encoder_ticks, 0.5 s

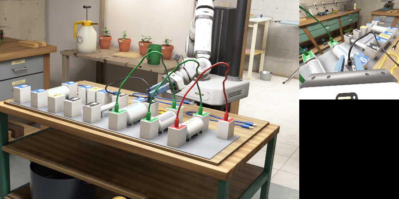R joints -38 39 110 -95 58 -35, 635 204 983, 78 -47 -41, -51 -86 0, 28. Torso joints 512. Base. Camera 1876 1263 1424, -73 -63 -28, -66 75 6
1621,2488,3297,971,2709,1649,28,512,0,0,2048

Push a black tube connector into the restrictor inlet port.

1575,2428,3333,1075,2714,1531,28,512,0,0,2048
